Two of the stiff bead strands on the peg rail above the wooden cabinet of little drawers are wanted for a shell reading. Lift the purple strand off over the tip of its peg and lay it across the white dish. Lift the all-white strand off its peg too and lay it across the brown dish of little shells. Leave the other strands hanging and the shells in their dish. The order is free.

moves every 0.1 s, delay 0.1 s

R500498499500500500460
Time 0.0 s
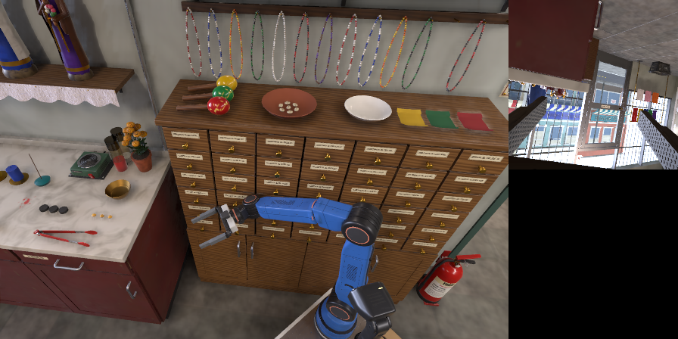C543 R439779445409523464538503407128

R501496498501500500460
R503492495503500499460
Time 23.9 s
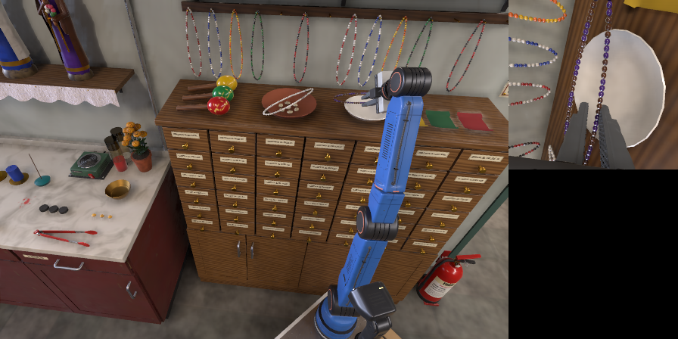C543 R609646503491567574506575434015

R500512497496500499500
R500512496495500499500
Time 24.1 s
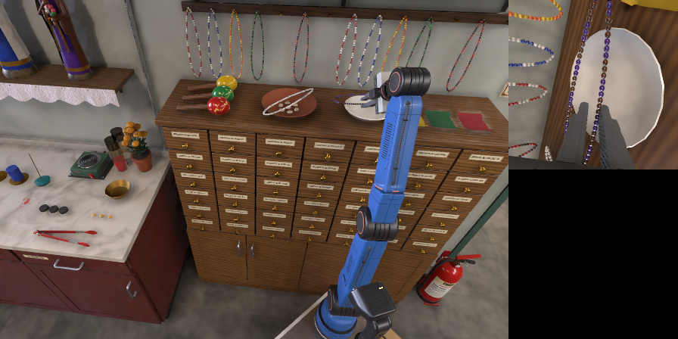C543 R609648503491569572506573432015

R500510498495500500500
R500507498497500500500
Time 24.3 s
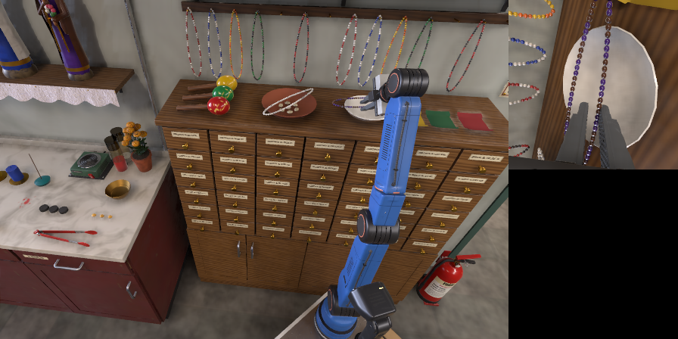C543 R609651503491571570507570429016

R500503498
hold
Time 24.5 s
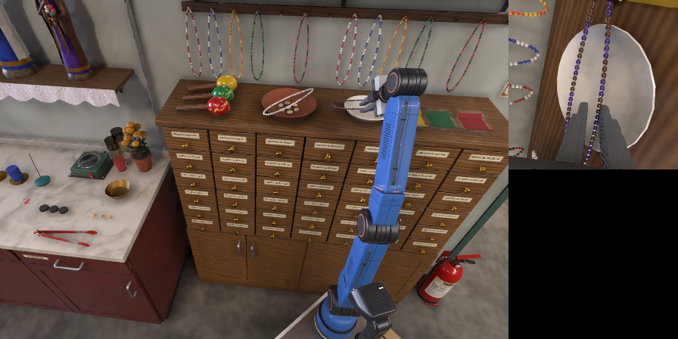C543 R609653503491573568506568427016

R500498498
hold
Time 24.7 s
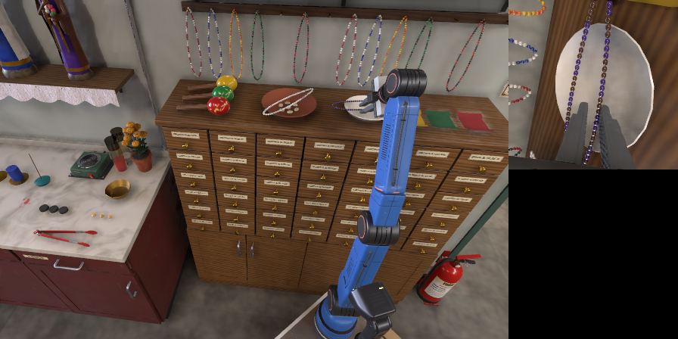C543 R609654503491573568507568427016

R500498498500500500510
hold
hold
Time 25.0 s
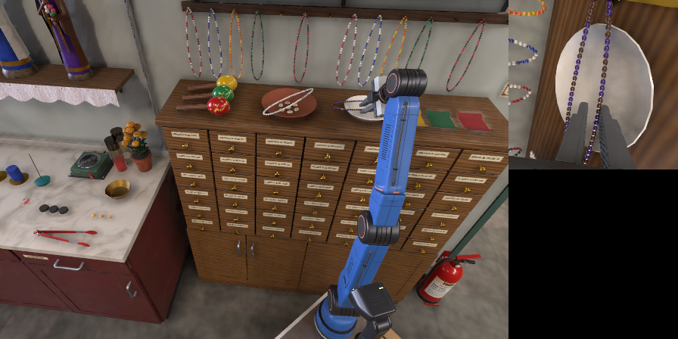C543 R609654503491573568507568427016

hold
hold
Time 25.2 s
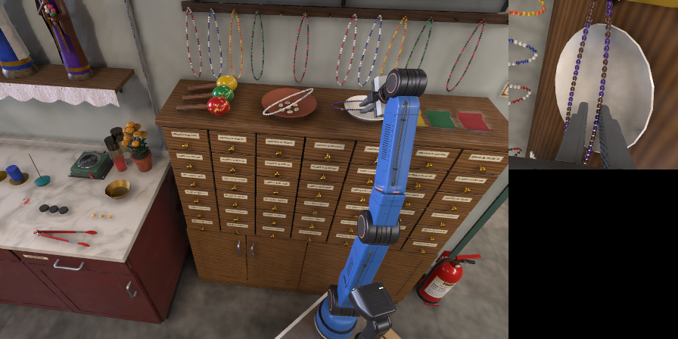C543 R609654503491573568507568427024

hold
hold
R500496496501500500500
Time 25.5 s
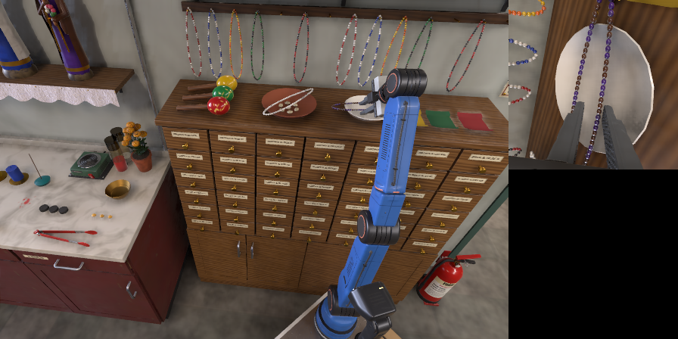C543 R609654503491573568507568427026

R500493494503500500500
R501488489506500501500
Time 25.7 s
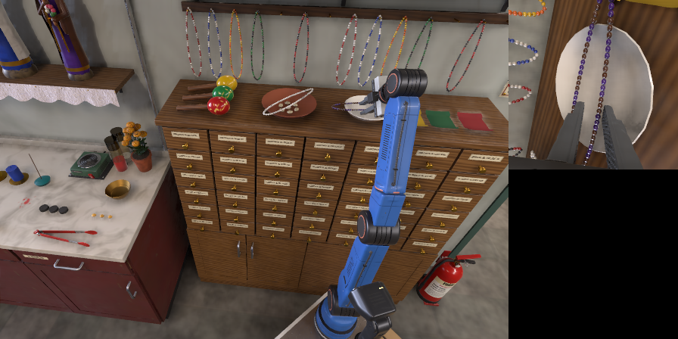C543 R609653502491572568507569428026

R501484484509500501500
R502482480511500501500
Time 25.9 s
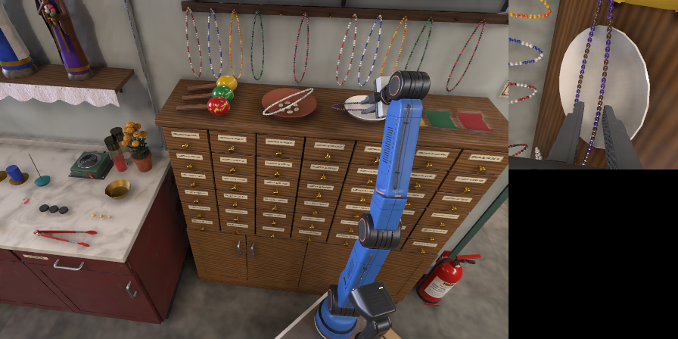C543 R610651500491569572506572431026

R502481478512500502500
R502480473514500502500
